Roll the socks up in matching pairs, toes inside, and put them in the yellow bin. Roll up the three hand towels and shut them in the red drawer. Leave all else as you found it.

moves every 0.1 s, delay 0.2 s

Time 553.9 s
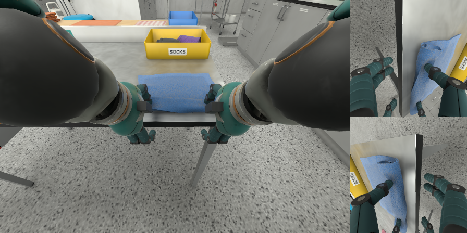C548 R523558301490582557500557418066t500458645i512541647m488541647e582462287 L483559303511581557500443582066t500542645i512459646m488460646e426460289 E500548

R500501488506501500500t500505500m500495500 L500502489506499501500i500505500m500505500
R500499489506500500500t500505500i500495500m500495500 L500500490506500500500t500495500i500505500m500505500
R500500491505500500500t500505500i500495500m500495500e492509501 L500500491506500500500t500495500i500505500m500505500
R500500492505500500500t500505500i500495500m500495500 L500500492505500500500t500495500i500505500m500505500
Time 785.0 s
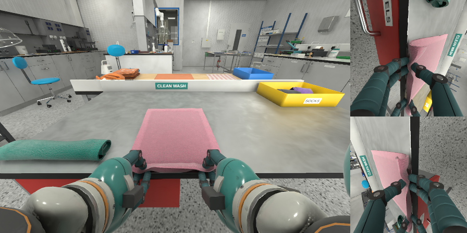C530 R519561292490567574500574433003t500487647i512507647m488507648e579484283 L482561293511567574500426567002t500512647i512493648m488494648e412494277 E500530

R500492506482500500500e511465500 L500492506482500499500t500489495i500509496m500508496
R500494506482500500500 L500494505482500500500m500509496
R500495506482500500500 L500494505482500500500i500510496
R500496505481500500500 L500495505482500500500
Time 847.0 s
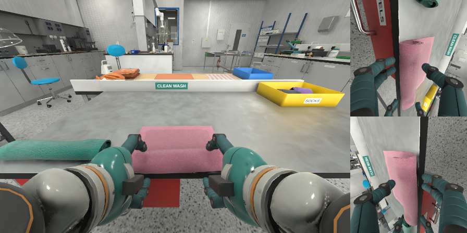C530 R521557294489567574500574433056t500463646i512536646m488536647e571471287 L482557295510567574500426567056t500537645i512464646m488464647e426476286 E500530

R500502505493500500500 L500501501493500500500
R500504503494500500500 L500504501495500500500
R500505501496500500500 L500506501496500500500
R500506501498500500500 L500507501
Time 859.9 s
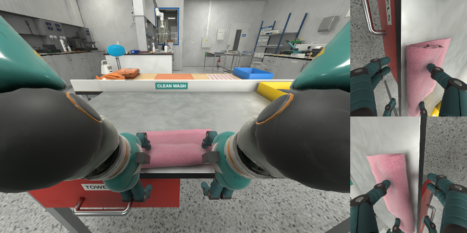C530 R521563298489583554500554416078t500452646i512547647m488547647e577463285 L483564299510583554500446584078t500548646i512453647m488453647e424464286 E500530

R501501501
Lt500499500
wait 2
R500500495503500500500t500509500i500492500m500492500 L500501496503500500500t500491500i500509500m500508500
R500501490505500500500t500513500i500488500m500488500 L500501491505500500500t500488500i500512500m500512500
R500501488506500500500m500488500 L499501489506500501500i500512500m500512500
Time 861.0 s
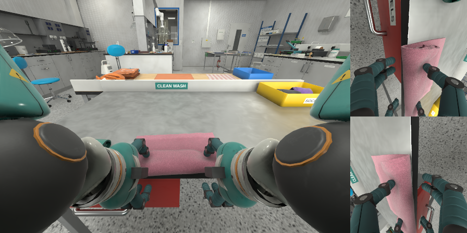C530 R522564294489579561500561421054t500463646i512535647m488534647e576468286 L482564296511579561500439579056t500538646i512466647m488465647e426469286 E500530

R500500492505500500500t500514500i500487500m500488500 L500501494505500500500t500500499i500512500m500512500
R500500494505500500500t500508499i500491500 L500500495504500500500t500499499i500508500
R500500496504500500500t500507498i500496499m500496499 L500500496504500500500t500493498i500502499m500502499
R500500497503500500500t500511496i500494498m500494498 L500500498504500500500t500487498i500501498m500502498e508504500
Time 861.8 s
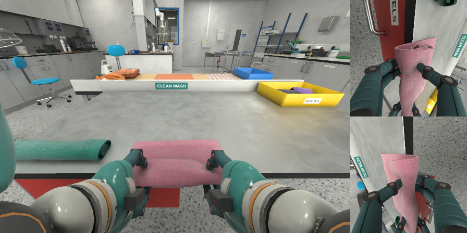C530 R521563290489570571500571430018t500480645i512515646m488516646e572475286 L483563292511570571500429570026t500526645i512483645m488483646e431476286 E500530

R500500502503500499500m500496499 L500499502503500500500e502503501
R500499502503500499500 L500499502502500500500t500494499i500503500m500503500
R500498502503500500500m500496499 L500498503502500500500m500503499
R500499502t500508497 L500498502t500494498i500503499m500503499
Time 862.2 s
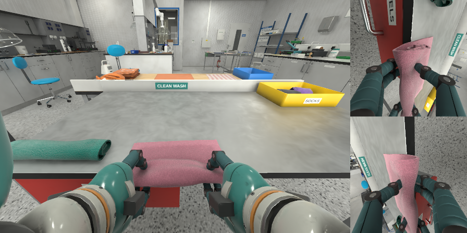C530 R521562290490566574499574433014t500482645i512513646m488514646e570477286 L483563292511566574500425566019t500521645i512486645m488485645e432478287 E500530

R501498503 L500498502i500503499m500504499
R501497503 L500498502
R500498502 L500498502t500495499
R500498501i500497499 L499498502
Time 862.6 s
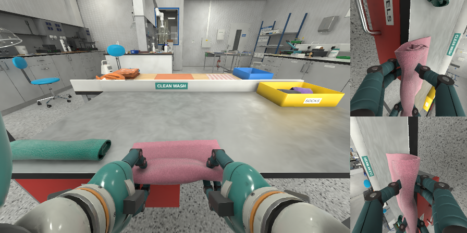C530 R521561291490564576500576436012t500483645i512512646m488513645e570477286 L483562293511564576500424565015t500519644i512487645m488487645e432477287 E500530

R500498502 L499498502i500503500
L500499501
Lt500495499
R500500500 L500500500t500495498i500503499m500503500
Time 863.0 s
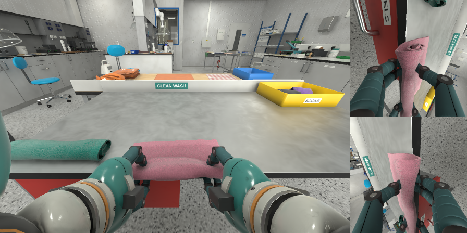C530 R521560292490564576500576436012t500483645i512512645m488513645e571476286 L482561293511564576500424565013t500518645i512488645m488488645e432476287 E500530

Lt500494498i500503499
R500499500
Li500503499m500503499
hold
L500500500m500503499
hold
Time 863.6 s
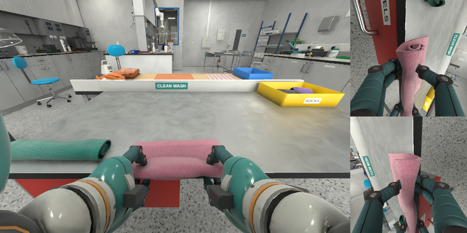C530 R521560292490564576500576435012t500483645i512512645m488513645e571476286 L483560293511564576500424565012t500517645i512488645m488489645e432476287 E500530

hold
R500498501497500500500 L500497501497500500500
R500495502492500500500e506480501 L500494502492500500500
R500491504487500500500 L500492504488500500500
R500491505484500500500 L500491504484500500500
R500491505483500500500 L500491504482500500500
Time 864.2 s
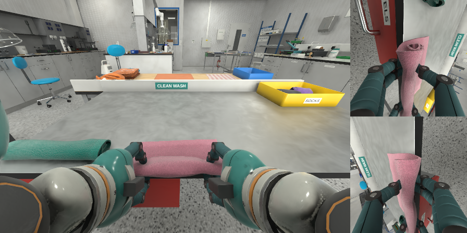C530 R521559292490570570500571429012t500483645i512512645m488513645e572472286 L483559294511570571500429570011t500517645i512488645m488489645e430472287 E500530

R501493506482500499500 L500492505482500500500i500504499
R501495506482500500500 L500494506482500500500
R500495507481499500500 L500495507482500500500
R500495507481499500500t500506498e499469494 L500495506482500500500
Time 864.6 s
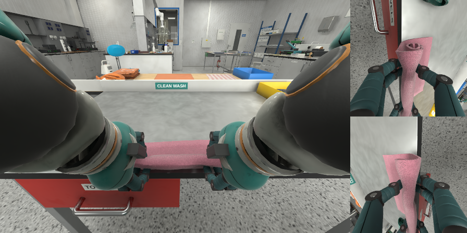C530 R522556294490584553500554416012t500484645i512513646m488513646e578457285 L482556295510584553500447585011t500517644i512488645m488488645e423458285 E500530

R501496507482500500500 L500496506482500500500m500504499
R501497506482500500500 L500497507482500500500
R501498506482501500500 L500497508482499500500
R500498507481501500500 L500498508482499500500
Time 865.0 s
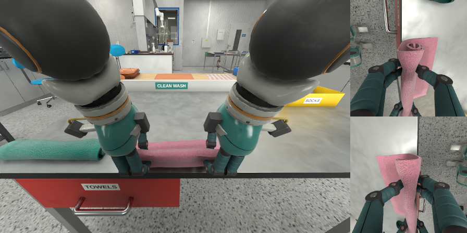C530 R522554297490596526500526403011t500485644i512513646m488514646e579444282 L483554298510596526500474597011t500516644i512488646m488488646e422447283 E500530

R500499507481501500500 L500499508482499499500t500495499e499506501
R500499507481501500500m500495498 L500499508482499499500
R501499506481501500500 L500499508482499500500
R500500506481501501500 L500500507481499500500i500505499
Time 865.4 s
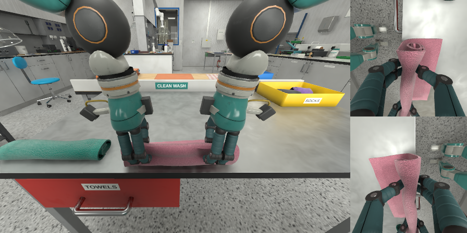C530 R521553300490599500498500400011t500485644i512513646m488514646e577442282 L483553301510599500498500600010t500516644i512488646m488488646e423446283 E500530

R500500507482501501500 L500500507482499499500t500495498m500505498
R500501508482501501500e492525506 L500500509482499499500
R500501508482502501500 L500501510482499499500
R501502509482502501500 L500502510482498499500
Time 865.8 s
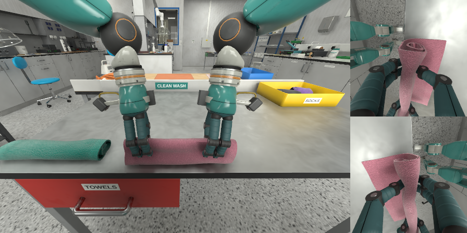C530 R521553303489596473497472404011t500485644i512514646m488514646e580454284 L482553304511596473497528596010t500515644i512488646m488488646e422456285 E500530

R501503509482502501500 L500503510483498499500e523528504
R500504510483502501500 L500504511484498499500
R500504511484502501500 L500505512484498499500
R501506510487502500500 L499506511487498499500
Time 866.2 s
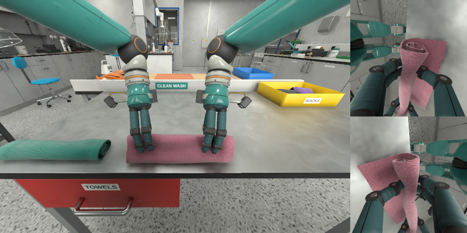C530 R521553306486586451495450413011t500486644i512514646m488514646e574466286 L483553307513586451495550587010t500515644i512488646m488488646e429469287 E500530

R501505508490502500500 L499505509491499499500
L499502505495499500500
R501501500498500500500
hold
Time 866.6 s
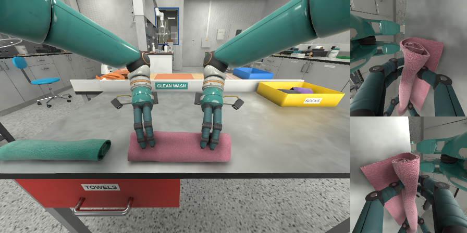C530 R521555310484575436493434425011t500486644i512514646m488514646e561481286 L483555311516575436494566575010t500515644i512488647m488488646e444483286 E500530

R500501500
hold
R500500501501500500500
R501500504505500500500t500499500i500500499m500500499 L499500504505501501500t500501500i500500499m500500499
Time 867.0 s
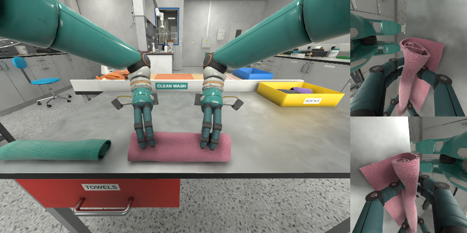C530 R521555310484574434494433426011t500486644i512514646m488514646e559483286 L483555312516574435494567574010t500515644i512488647m488488646e446485286 E500530

R502501507509499499500t500489501i500511500m500510500 L499501507510501501500t500511501i500488500m500488500
R501500507512499499500t500481501i500519500m500518500 L499500507511501501500t500519501i500479500m500480500
R500500506512499499500t500481501i500519500m500518500 L499500506511501501500t500518501i500479500m500480500
R500499506512499499500i500513500 L500499505512501500500i500486500
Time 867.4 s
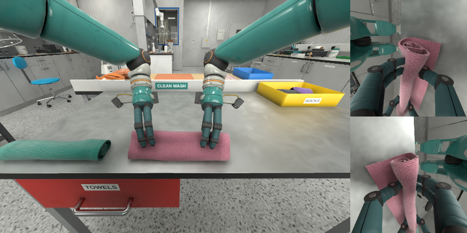C530 R522555312485578440494438421017t500483645i512516646m488517646e562479286 L482556313515579440494561579015t500518645i512486646m488485646e442481286 E500530

R500499506512499499500t500495500i500505500m500506500 L500499504512501500500t500505500i500494500m500494500
R500499506512499499500 L500499505512501501500t500501500
R500500505512498499500 L501500505513501501500
R500501505512498499500 L501500505513501500500
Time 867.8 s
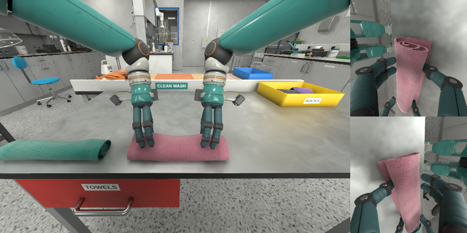C530 R522555315487589457495456410052t500465645i512534646m488534646e569471287 L482556316513589457495544590052t500535645i512466647m488466646e435474287 E500530

R500500506512499500500 L500500505512501500500
R499499506513499500500 L500499505512501501500
R500498505513499500500 L500499505512501501500
R500498505512499499500 L500497505512501500500
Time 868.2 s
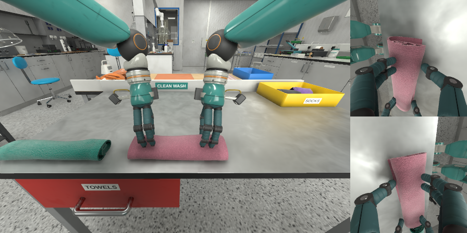C530 R522556317488595471496471405052t500465645i512534646m488534646e574465286 L482556319512595472496529596052t500535645i512466647m488466646e429467287 E500530

R500497504512499499500 L500497504511501500500
R499497504509499500500 L500498503508501500500
R500499503504499500500 L500499502504502500500
R500500503501498500500 L500500503502502500500
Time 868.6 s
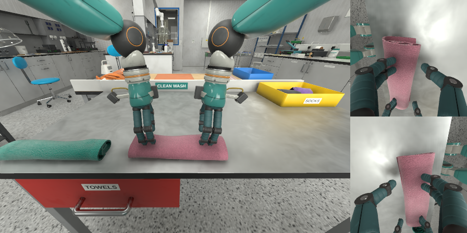C530 R522555320490599489498489401052t500465645i512534646m488534646e577459285 L482555321511599489498511599052t500535645i512466647m488466646e425461286 E500530

R499500503
L500499502
R500500500 L500500501
hold
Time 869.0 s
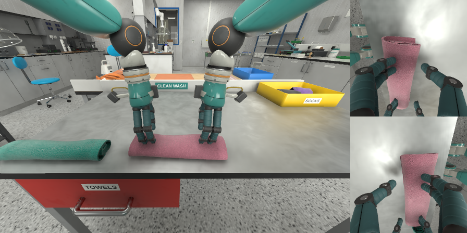C530 R521555321489599493500493400052t500465645i512534646m488534646e577458285 L482555322511599493500507600052t500535645i512466647m488466646e425460286 E500530

hold
R500497500501500500500 L500497500501500500500
R500493499502500500500 L500493499502500500500
R500489499503500500500 L500489499503500500500
R500487499504500500500e502484497 L500487498503500500500
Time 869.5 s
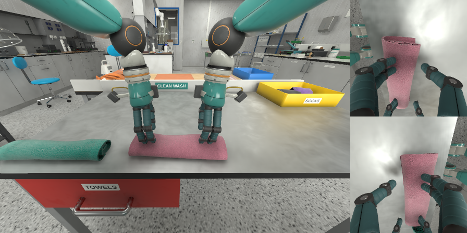C530 R521554321489599493500493400052t500465645i512534646m488534646e577458285 L482555322511599493500507600052t500535645i512466647m488466646e425460286 E500530

R500486498504500500500 L500486497504500500500
R500485498505500500500 L499486497506500501500e497480496
R502486497508500500500 L499487497508500501500e497478495
R503486497511500500500 L498486497510500500500e495477494
